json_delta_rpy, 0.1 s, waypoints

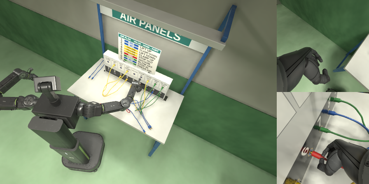R 601 -555 865, 66 28 -70, -30 -75 -59, 0, tips 15 29 90, 16 45 92, 5 37 59, -8 34 53, -17 33 48. L 392 374 1046, 10 -62 -78, -65 -64 42, 14, tips 14 -21 90, 14 -58 91, 5 -37 62, -8 -34 56, -18 -33 50. Base. Camera -429 -528 2212, 58 -2 -81, 10 -99 10

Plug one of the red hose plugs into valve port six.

{"right": {"position": {"x": 10.3, "y": -3.5, "z": 1.2}, "rotation": {"roll": 0.2, "pitch": 0.0, "yaw": 0.3}, "thumb": {"thumb_x": 2.8, "thumb_y": 17.0, "thumb_z": -10.0}, "index": {"index_x": 3.5, "index_y": -16.5, "index_z": -11.5}, "middle": {"middle_x": 0.0, "middle_y": 0.0, "middle_z": -2.7}, "ring": {"ring_x": 0.0, "ring_y": 0.1, "ring_z": -2.7}, "little": {"little_x": 0.2, "little_y": 0.5, "little_z": -2.7}}, "left": {"position": {"x": -0.1, "y": 0.7, "z": -0.2}, "rotation": {"roll": 0.0, "pitch": 0.2, "yaw": 0.3}, "thumb": {"thumb_x": 0.2, "thumb_y": 0.2, "thumb_z": 1.2}, "index": {"index_x": 0.1, "index_y": -0.6, "index_z": 0.3}, "middle": {"middle_x": -0.2, "middle_y": 0.0, "middle_z": -0.3}, "ring": {"ring_x": -0.1, "ring_y": -0.5, "ring_z": -0.1}, "little": {"little_x": 0.1, "little_y": 0.0, "little_z": 0.0}}, "base": {"forward": 0.1, "left": 0.0, "turn_left": 0.0}}
